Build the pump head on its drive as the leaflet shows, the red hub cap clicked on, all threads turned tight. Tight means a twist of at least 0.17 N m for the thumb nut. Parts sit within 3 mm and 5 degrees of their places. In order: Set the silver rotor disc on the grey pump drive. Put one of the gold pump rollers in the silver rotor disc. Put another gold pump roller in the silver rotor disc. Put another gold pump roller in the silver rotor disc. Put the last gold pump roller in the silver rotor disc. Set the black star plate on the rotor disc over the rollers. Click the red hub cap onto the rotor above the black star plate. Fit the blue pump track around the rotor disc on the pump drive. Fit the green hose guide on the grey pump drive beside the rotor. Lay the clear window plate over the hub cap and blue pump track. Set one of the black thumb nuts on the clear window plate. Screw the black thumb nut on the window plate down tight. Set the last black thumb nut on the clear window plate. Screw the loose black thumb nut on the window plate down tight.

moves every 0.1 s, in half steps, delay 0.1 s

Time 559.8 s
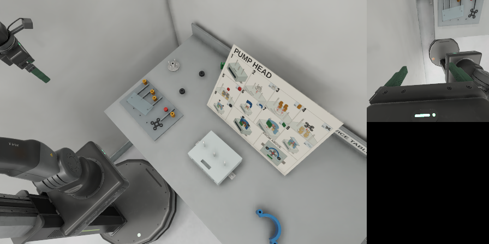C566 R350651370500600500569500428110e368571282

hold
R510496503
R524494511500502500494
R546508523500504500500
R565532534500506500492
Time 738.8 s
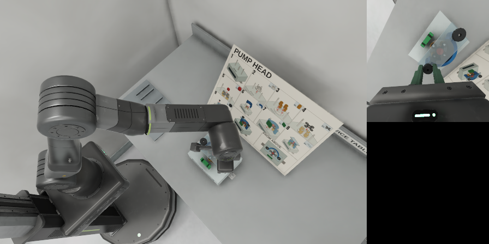C566 R505703298500600500503500600024e429592301

R498498499500592500500
R498498499500610500500
R498498499500612500500
R497498497500612500500
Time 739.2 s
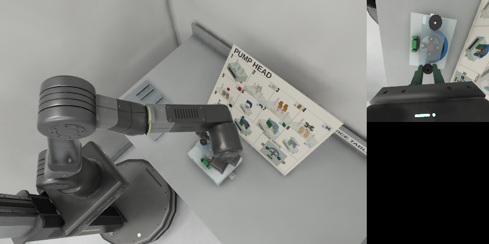C566 R505703299500600500554500584024e429592301

R497498497498610499500
R497498497498610499500
R497498497500612500500
R497498497500612500500
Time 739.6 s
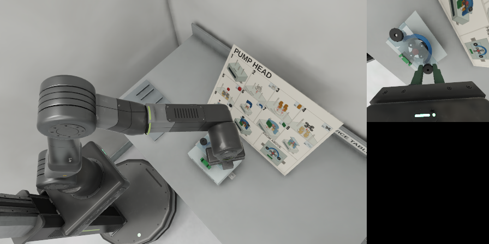C566 R505703299500600500600500507024e429592301

R495498497500612500500
R495498497499612502500
R495498497499612502500
R494498498499612502500
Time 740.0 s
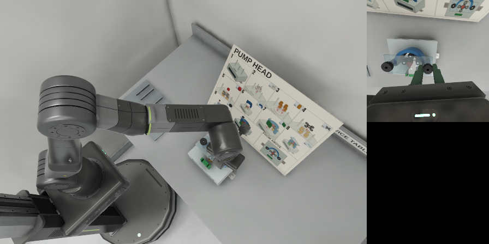C566 R506704298500600500572500430024e429592301

R496498499500612500500
R496498499500612500500
R496498499499612502500
R496498499499612502500
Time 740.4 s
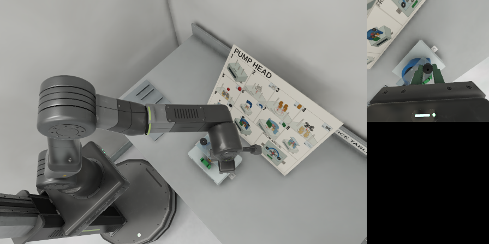C566 R505704298500600500507500400024e429592301

R496498499500612500500
R496498499500610500500
R496496499500610500500
R496496499500610500500
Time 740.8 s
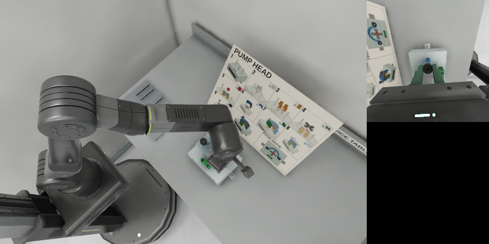C566 R505704298500600500424500436024e429592301

R496496499500610500500
R496496499500610500500
R496496499500612500500
R496496499500612500500
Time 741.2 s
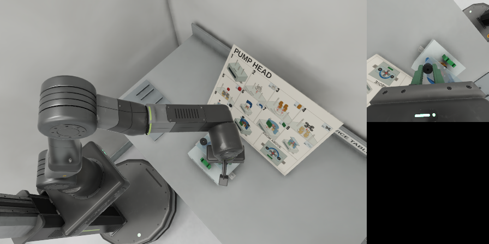C566 R505704298500600500401500513024e429592301

R496496499500610500500
R496496499500610500500
R496496499500604500510
R496496499500566500500
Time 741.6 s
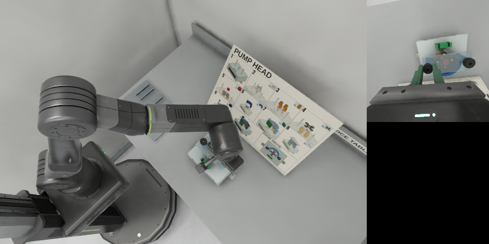C566 R505704298500600500443500582024e429592301

R496496499500526500500
hold
hold
hold
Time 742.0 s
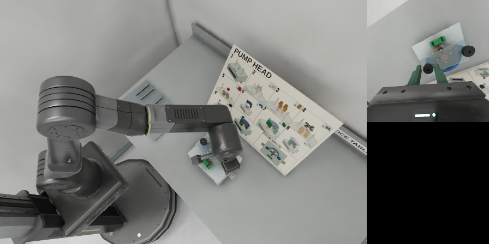C566 R505703298500600500461500592034e429592301

hold
R496498501500454500500
R496498501500408500500
R496498501500392500500
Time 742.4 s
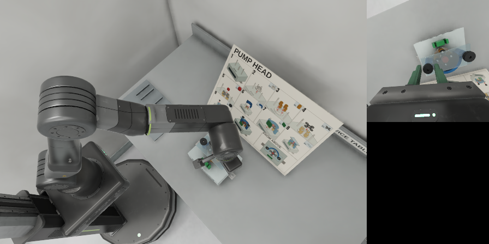C566 R505703298500600500449500586034e429592301

R498498499500390500500
R498498499500390500500
R496498499501390498500
R496498501501390498500
